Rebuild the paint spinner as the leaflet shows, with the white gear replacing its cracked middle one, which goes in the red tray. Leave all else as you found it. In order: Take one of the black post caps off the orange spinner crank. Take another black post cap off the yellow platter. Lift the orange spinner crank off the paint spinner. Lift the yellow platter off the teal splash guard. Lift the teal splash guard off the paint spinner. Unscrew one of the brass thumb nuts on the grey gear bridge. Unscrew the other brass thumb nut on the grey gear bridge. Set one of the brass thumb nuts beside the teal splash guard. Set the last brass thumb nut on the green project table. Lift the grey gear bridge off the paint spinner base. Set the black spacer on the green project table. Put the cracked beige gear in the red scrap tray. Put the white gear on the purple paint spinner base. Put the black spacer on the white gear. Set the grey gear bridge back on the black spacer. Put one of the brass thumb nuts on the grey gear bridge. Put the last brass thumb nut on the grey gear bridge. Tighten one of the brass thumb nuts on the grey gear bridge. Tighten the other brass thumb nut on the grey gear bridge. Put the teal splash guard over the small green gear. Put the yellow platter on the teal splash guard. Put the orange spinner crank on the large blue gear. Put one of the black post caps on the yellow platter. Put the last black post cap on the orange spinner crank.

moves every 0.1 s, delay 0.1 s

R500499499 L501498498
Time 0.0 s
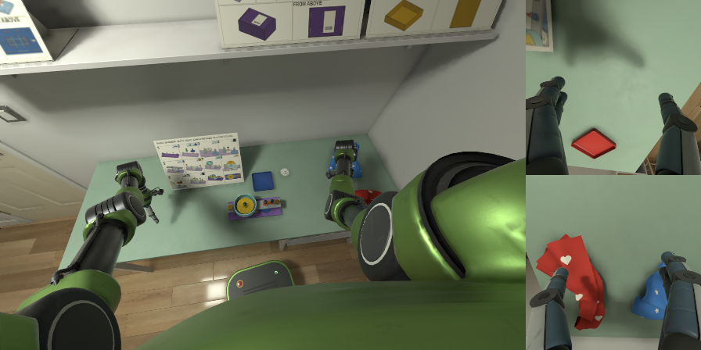C560 R596718369500600500473500596126t500425646i512574647m488574647e564639307 L367718339500600500527500404126t500575645i512426647m488426647e403617293 E484559

E510499
E532496
E554492
E563491
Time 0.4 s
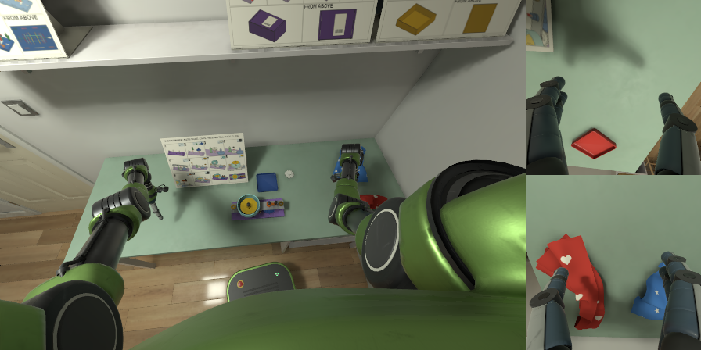C559 R604718362500600500480500598126t500425646i512574647m488574647e569639302 L375718348500600500520500402126t500575645i512426647m488426647e407617300 E488559

E549493
hold
hold
hold
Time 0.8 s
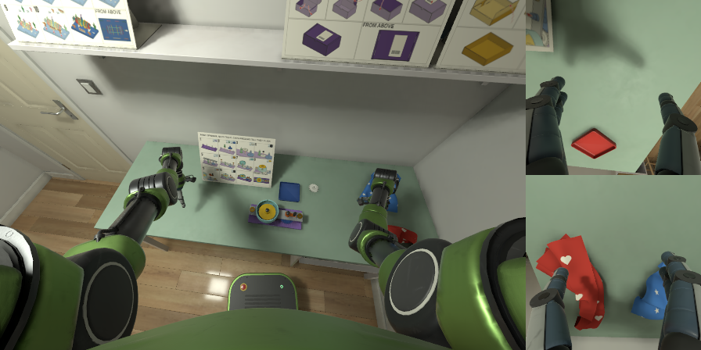C557 R627718338500600500499500600126t500425646i512574647m488574647e580640286 L399718369500600500501500400126t500575645i512426647m488426647e422617316 E500557

hold
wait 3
B495500491
B486501475
B477502459
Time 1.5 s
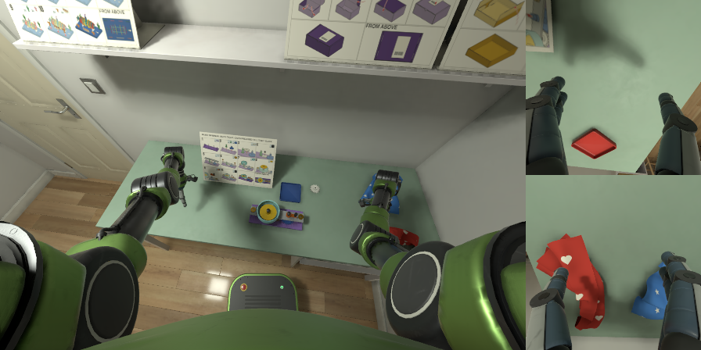C557 R628718337500600500500500600126t500425646i512574647m488574647e581639285 L400718370500600500500500400126t500575645i512426647m488426647e422617316 E500557

B473502452
B475502455
B483501470
hold
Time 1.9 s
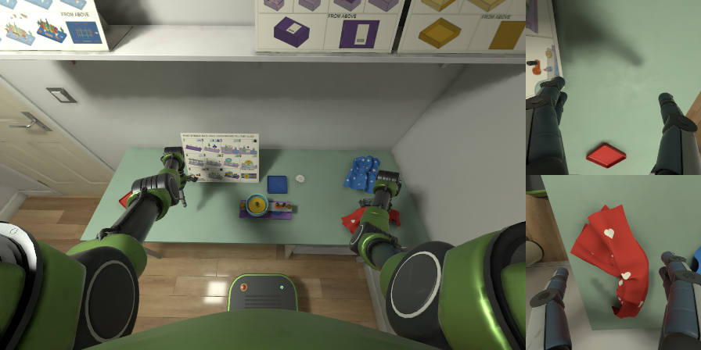C557 R627718337500600500500500600126t500425646i512574647m488574647e580640286 L399718370500600500500500400126t500575645i512426647m488426647e422618317 E500557

hold
hold
hold
hold
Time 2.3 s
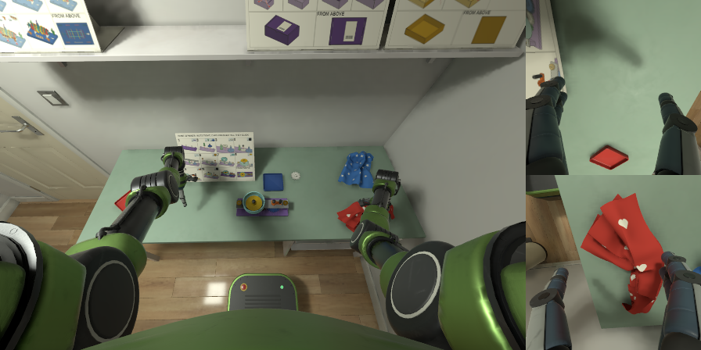C557 R628718338500600500500500600126t500425646i512574647m488574647e581639286 L400718370500600500500500400126t500575645i512426647m488426647e422617317 E500557

hold
hold
hold
hold
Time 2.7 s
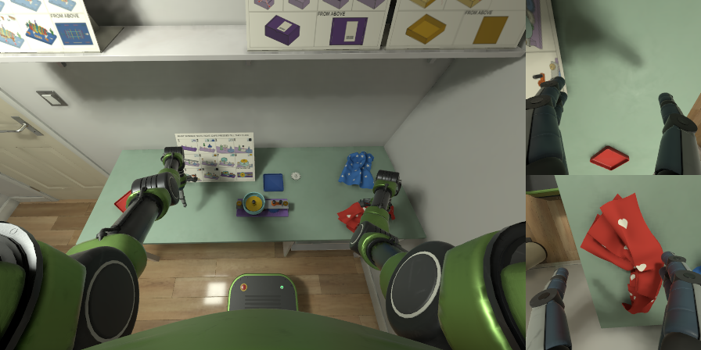C557 R628718337500600500500500600126t500425646i512574647m488574647e580640286 L400718370500600500500500400126t500575645i512426647m488426647e422618317 E500557

hold
hold
hold
L500498496
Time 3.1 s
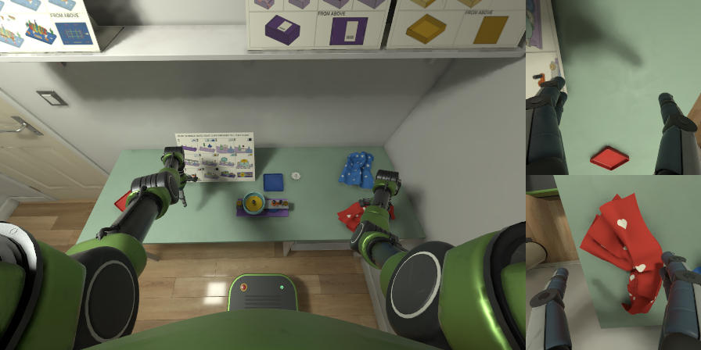C557 R628718337500600500500500600126t500425646i512574647m488574647e581639285 L400718370500600500500500400126t500575645i512426647m488426647e422617317 E500557

R500499498500499500500t500502500i500498500m500498500 L500497496500501500500
R500499499500484500500t500511500i500489500m500489500 L501498498500518500500
R499499500500465500500t500512500i500488500m500488500 L501498499500539500500
R499500500500449500500t500511500i500489500m500489500 L501499498500557500500
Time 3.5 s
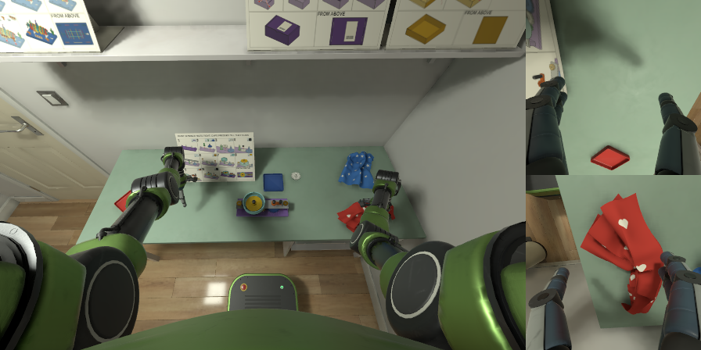C557 R628718337500600500497500600125t500428646i512570647m488570647e580640286 L400718370500600500496500400126t500575645i512426647m488426647e422618317 E500557

R500499499500441500500t500510499i500490499m500490499 L501499497500566500500
R500499497500438499500t500511500i500489500m500489500 L500498496500570501500
R500498497500437499500t500511500i500489500m500489500 L500498497500571501500
R499499497500437499500t500512500i500488500m500488500 L500498497500572501500
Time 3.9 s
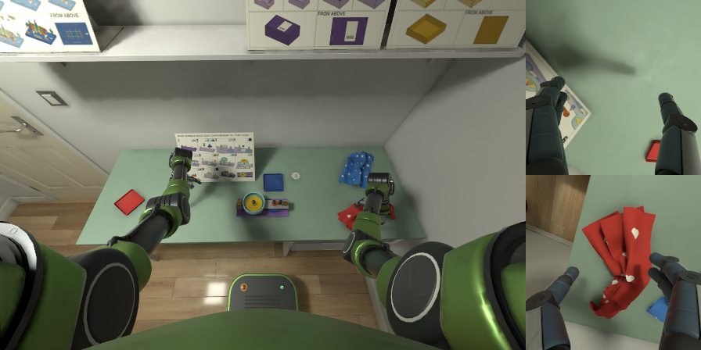C557 R628718337499600500441499581096t500443646i512556647m488556647e574644279 L400718370501600500435501424126t500575645i512426647m488426647e430631304 E500557

R499499498500437499500t500511500i500489500m500489500 L500499498500572501500
R499499499500436499500t500511500i500489500m500489500 L500499498501572501500
R498499499501437499500t500511500i500488500m500488500 L501499498501571501500
R483497502501446499500t500512500i500488500m500488500 L516500493501560501500
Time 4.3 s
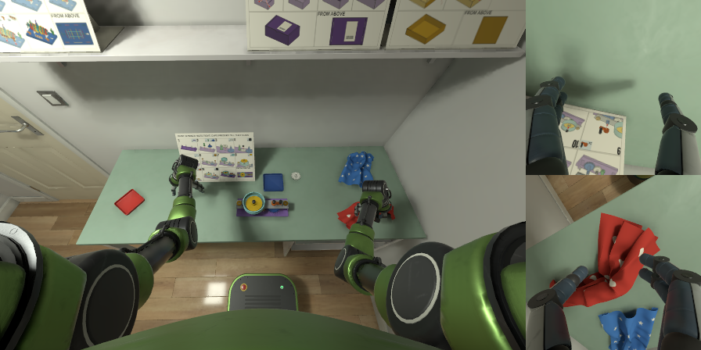C557 R627718338499600499403499524069t500456646i512543647m488543647e567648269 L400718370501600499400501492126t500575645i512426647m488426647e435641290 E500557

R462496505501458499500t500512500i500488500m500488500 L537502487501546501500
R443494509501468499500t500512500i500488500m500488500 L556504481502535501500
R433494510501472500500t500504499i500497499m500497499 L565505478501529500500
R430494511501474500500t500517495i500487497m500487497 L569505477501526500500
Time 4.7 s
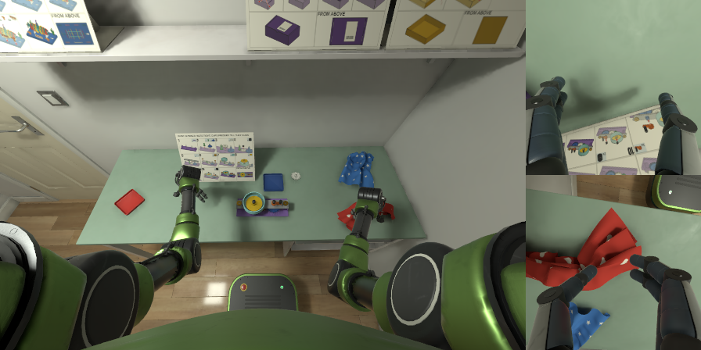C557 R618717339500600499404500472042t500470646i512529647m488529647e561651259 L409718367500600499412500548126t500575645i512426647m488426647e439648275 E500557

R429494510500475501500t500503500i500498500m500498500 L570505477500525499500
R429494511500475501500t500517495i500486497m500486497 L570505476500525499500
R429494511500475501500t500496502i500501501m500501501 L568505477500525499500
R428494511500475501500 L552504482500519499500
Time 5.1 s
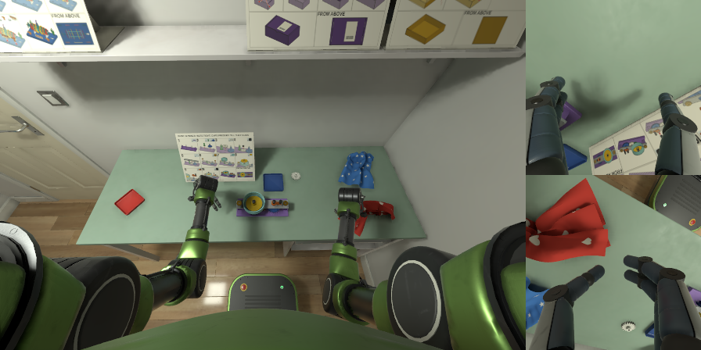C557 R596715343501600500416501446025t500480644i512522646m488522646e556652252 L431720361499600500430500571126t500575645i512426647m488426647e444651263 E500557

R428494511501476501500 L531502489
R428494511500476501500
R428494511500476501500
R428494511500475501500
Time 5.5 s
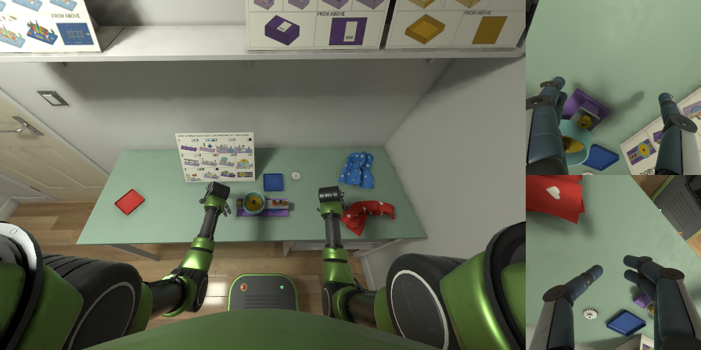C557 R574713347501600500433501425029t500476645i512522646m488522646e554652248 L444721356499600500442500582126t500575645i512426647m488426647e445651257 E500557

R428494511500475501500
R429494511500475501500
R429494511500475502500
R428494511500475502500
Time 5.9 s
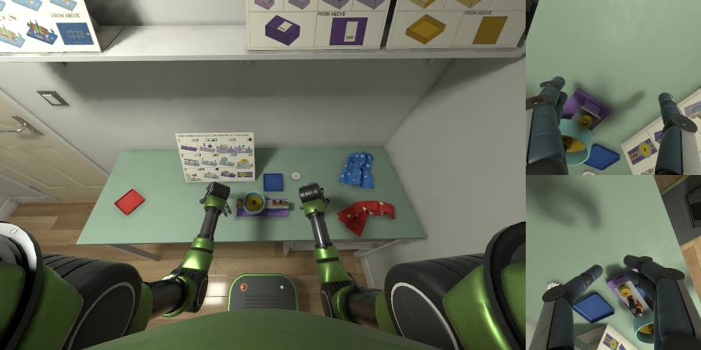C557 R551712351501600500456501410029t500476645i512523646m488523646e554652249 L445721356500600500443500582126t500575645i512426647m488426647e445651257 E500557

R428494511500475501500
R428494511500476501500
R430494511500476501500
R446495507500482501500
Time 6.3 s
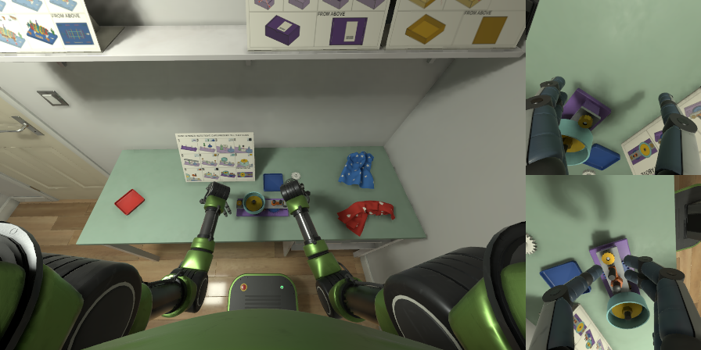C557 R528710355501600500482501402029t500476645i512523646m488523646e552651255 L445721356500600500443500582126t500575645i512426647m488426647e445651257 E500557

R468496504500489501500
hold
hold
hold
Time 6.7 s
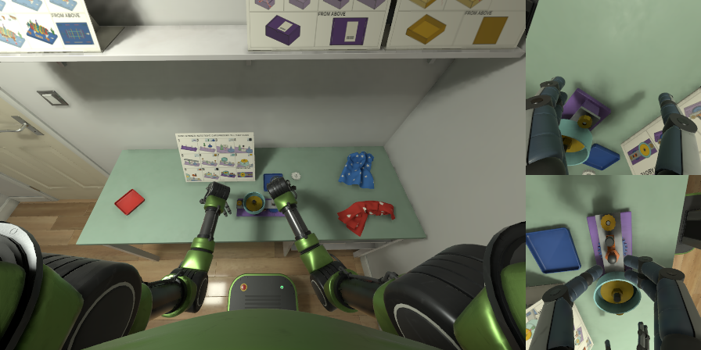C557 R515709357501600500498500400029t500476645i512523646m488523646e550651260 L445721356500600500443500582126t500575645i512426647m488426647e446651257 E500557

hold
R500500499
hold
R499507501500499500500
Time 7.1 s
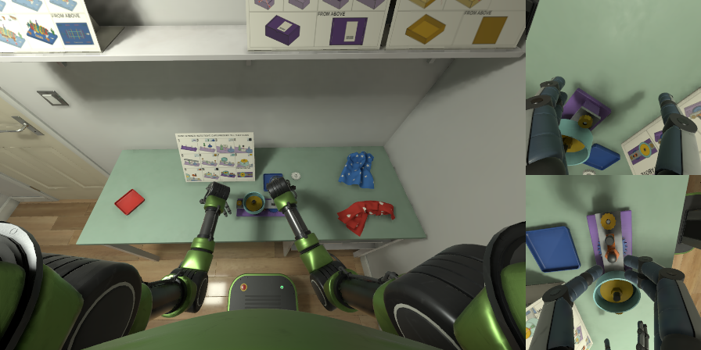C557 R515709357500600500499500400029t500476645i512523646m488523646e549651260 L445721356500600500443500582126t500575645i512426647m488426647e445651257 E500557

R498515504
R498523505500498500500
R498527504
R499525501
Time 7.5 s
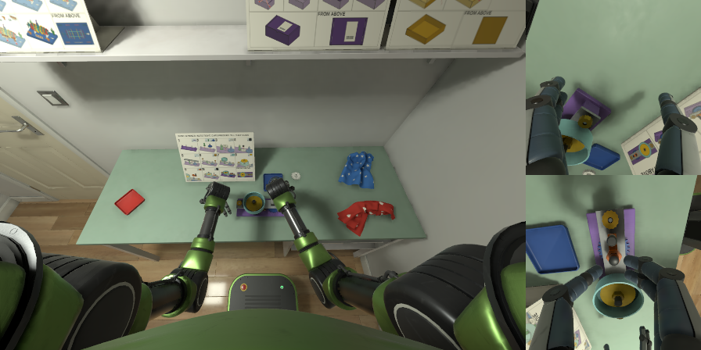C557 R514714358500600500500500400029t500476645i512523646m488523646e549651261 L445721356500600500443500582126t500575645i512426647m488426647e445651257 E500557

R500520499
R500512498
R500506499
hold
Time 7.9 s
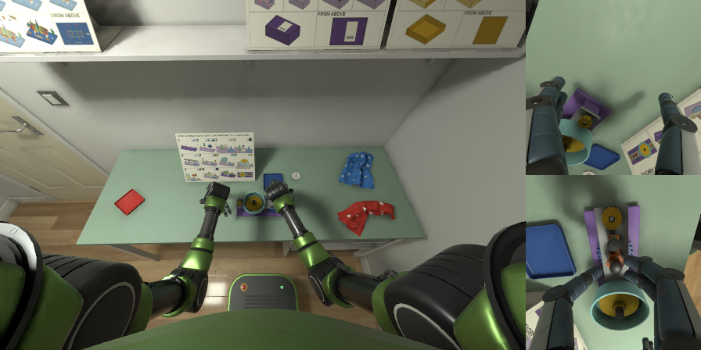C557 R514720358500600500500500400029t500476645i512523646m488523646e548650262 L445721356500600500443500582126t500575645i512426647m488426647e445651257 E500557

hold
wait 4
R501499498
hold
hold
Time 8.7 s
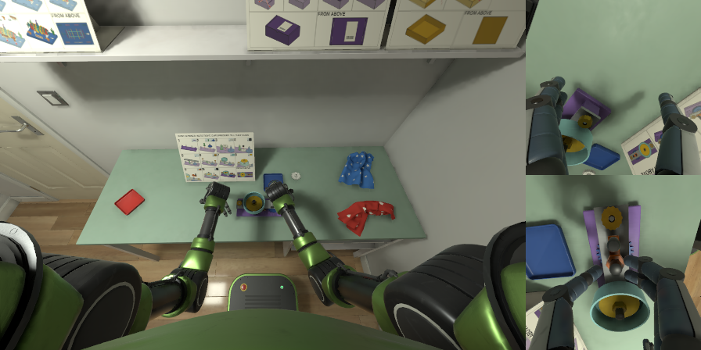C557 R514720358500600500501500400029t500476645i512523646m488523646e548650262 L445721356500600500443500582126t500575645i512426647m488426647e445651257 E500557

R500499499
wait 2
Rt500505500i500496500m500496500
hold
Rm500496500
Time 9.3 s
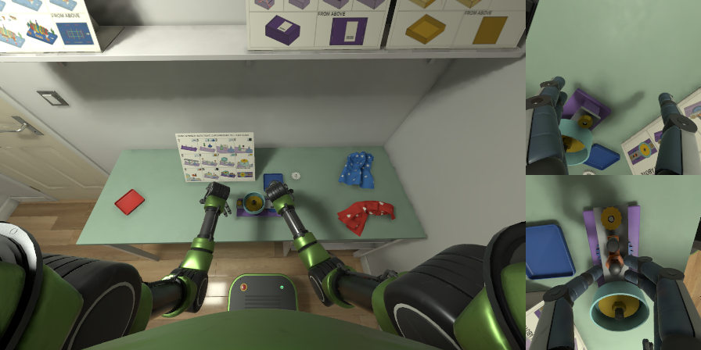C557 R514720358500600500501500400026t500478645i512521646m488521646e548650262 L445721356500600500443500582126t500575645i512426647m488426647e445651257 E500557

Rt500505500i500496500m500496500
Rt500505500i500496500m500496500
Ri500496500m500496500
Rt500505500i500496500m500496500
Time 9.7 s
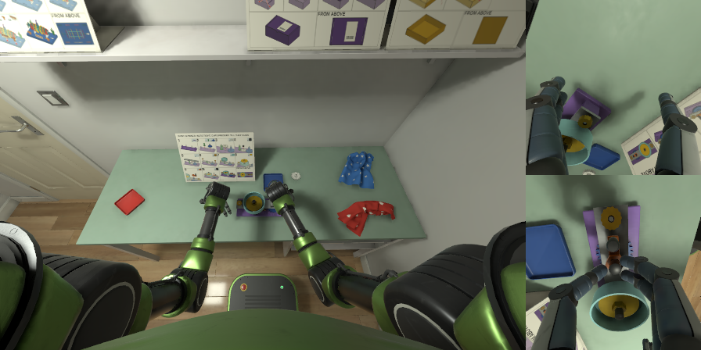C557 R514720358500600500501500400016t500484645i512517646m488517646e548650262 L445721356500600500443500582126t500575645i512426647m488426647e445651257 E500557

Rt500505500i500496500m500496500
Ri500496500m500496500
Rt500499500i500501500m500496500
Ri500501500m500498500
Rt500506498i500496499m500498499
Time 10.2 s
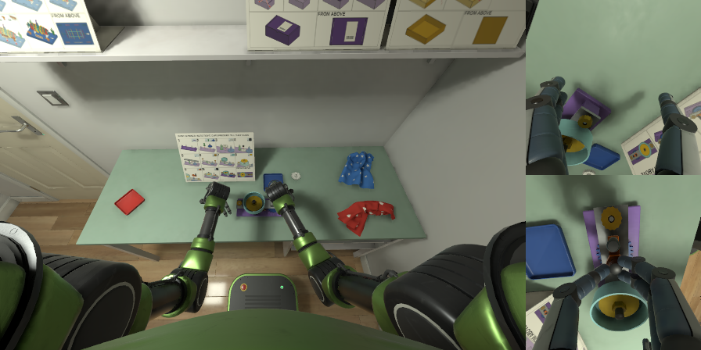C557 R514720358500600500501500400011t500486646i512515647m488513647e548650262 L445721356500600500443500582126t500575645i512426647m488426647e445651257 E500557

Rt500512496i500492498m500495498
hold
R501497499i500493497m500495498
R501491498t500510496i500492497m500494498
R502483495i500491497
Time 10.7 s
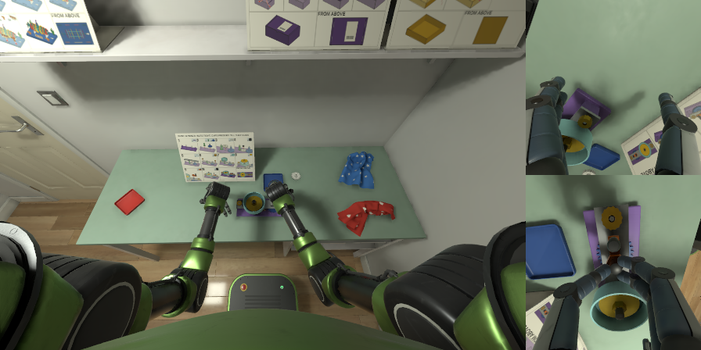C557 R514720358500600500501500400008t500488645i512514647m488512646e548650262 L445721356500600500443500582126t500575645i512426647m488426647e445651257 E500557

R506473486t500511495i500491496m500493497
R512476474i500490496
R519493461t500511495
R523515452t500511495i500489496m500492497
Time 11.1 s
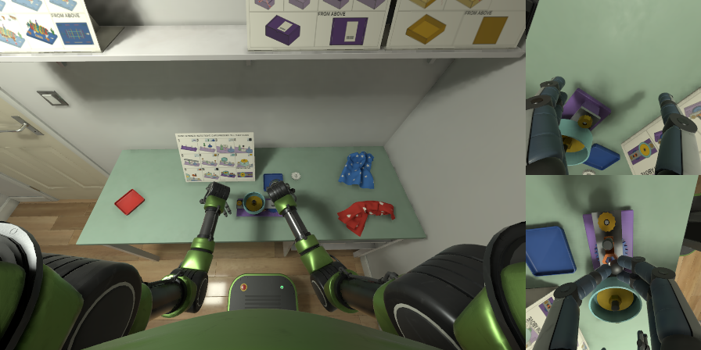C557 R515714355500600500501500400007t500489645i512514647m488511646e550651258 L445721356500600500443500582126t500575645i512426647m488426647e445651257 E500557

R524534449
R523545450
R522551453
R519547459
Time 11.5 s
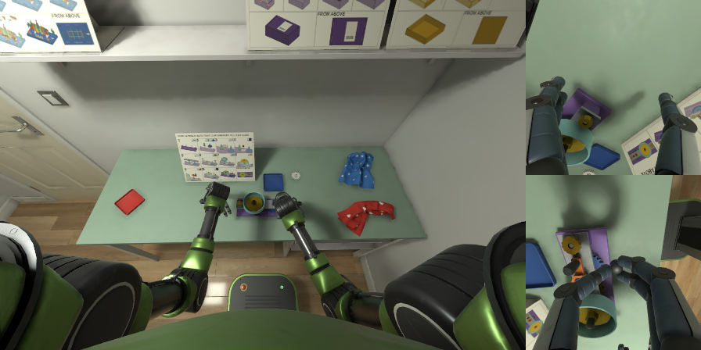C557 R522721340500600500501500400006t500489645i512514647m488511646e556652244 L445721356500600500443500582126t500575645i512426647m488426647e445651257 E500557

R513533472
hold
hold
hold
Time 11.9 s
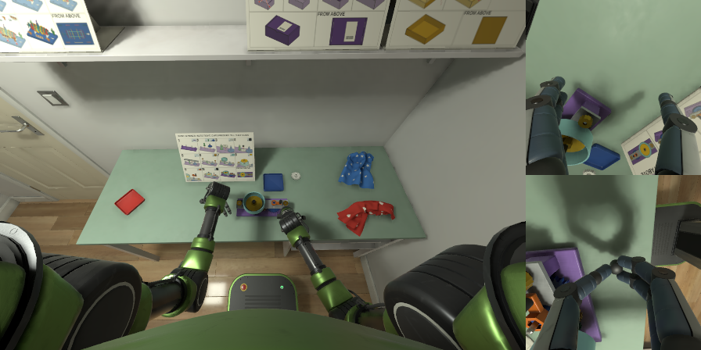C557 R527733330500600500501500400006t500489645i512514647m488511646e559651237 L445721356500600500443500582126t500575645i512426647m488426647e445651257 E500557

hold
hold
R500507501496500500500
R500513502492500501500
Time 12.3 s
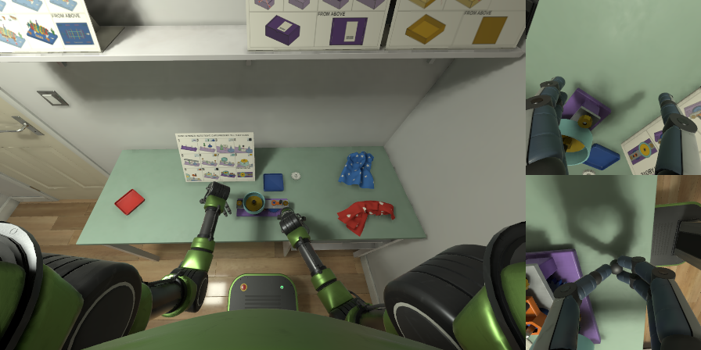C557 R528734330500600500501500400006t500489645i512514647m488511646e560651237 L445721356500600500443500582126t500575645i512426647m488426647e445651257 E500557

R499515502492500501500
R500513501
R500508500
Ri500488496
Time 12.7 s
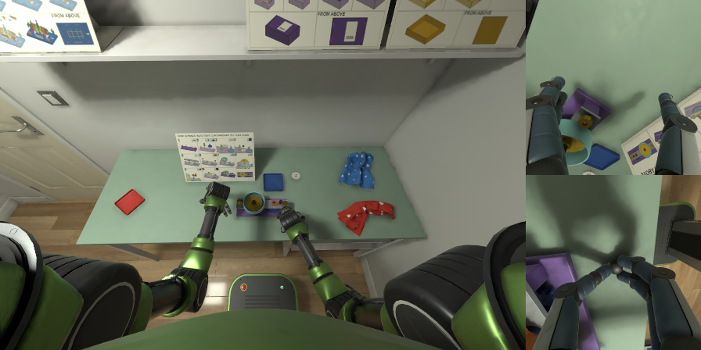C557 R527739330499600492501492400006t500489645i512514647m488511646e557651241 L445721356500600500443500582126t500575645i512426647m488426647e445651257 E500557

R500501499
hold
hold
hold
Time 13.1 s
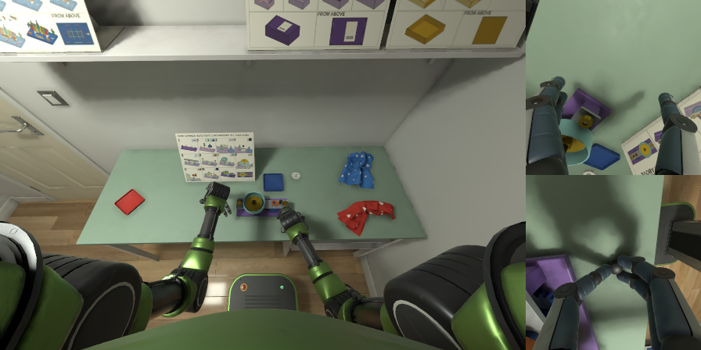C557 R527739331499600492501492400006t500489645i512514647m488511646e557651242 L445721356500600500443500582126t500575645i512426647m488426647e445651257 E500557

L520492500t500491500i500509500m500509500
L540485501t500488500i500512500m500512500
L557479502t500489500i500511500m500511500
L564479502t500489499i500511499m500511499
L567483502t500489500i500511500m500511500
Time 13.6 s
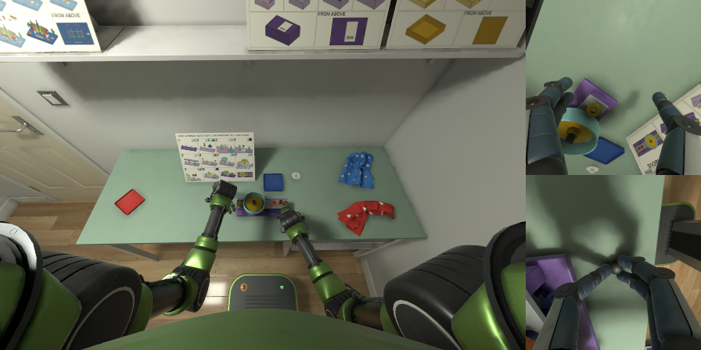C557 R528739331499600492501492400006t500489645i512514647m488511646e557651242 L454718357500600500443500582110t500564646i512437647m488437647e447651258 E500557

L568487503t500489500i500511500m500511500
Rt500510496i500487494 L568492502t500488500i500512500m500512500
L565495502t500488500i500512500m500512500
L547497501t500489500i500512500m500512500
